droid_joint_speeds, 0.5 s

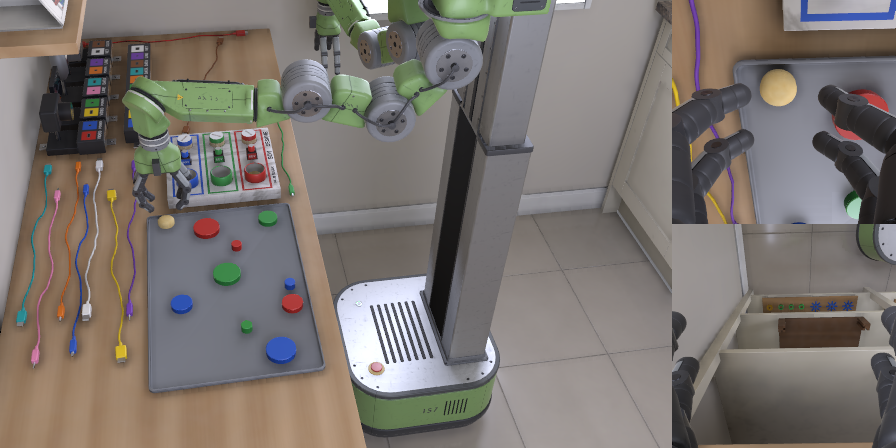R joints 73 -30 76 64 126 141 -37, 188 -543 -4, 0 0 -100, 0 100 0, 126, tips 18 -74 147, 18 74 147, -18 74 147, -18 -74 147. L joints -5 40 54 1 40 -117 42, 658 148 74, -2 0 -100, -100 4 2, 44, tips 19 30 147, 18 -30 147, -18 -30 147, -18 30 146. Torso joints 713. Base. Camera 551 1483 1157, -15 -74 -66, -98 17 3

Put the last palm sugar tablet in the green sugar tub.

[0.00, 0.00, 0.00, 0.00, 0.00, 0.00, 0.00, 0.00, 0.000, 0.000, 0.000, 0.000, 0.000, 0.000, 0.000, 0.000, 0.000, 0.000, 0.000, 0.000, 0.01, 0.02, -0.04, 0.00, 0.00, 0.02, 0.05, 0.65, 0.000, 0.000, 0.000, 0.000, 0.000, 0.000, 0.000, 0.000, 0.000, 0.000, 0.000, 0.000, 0.000, 0.000, 0.000, 0.000]
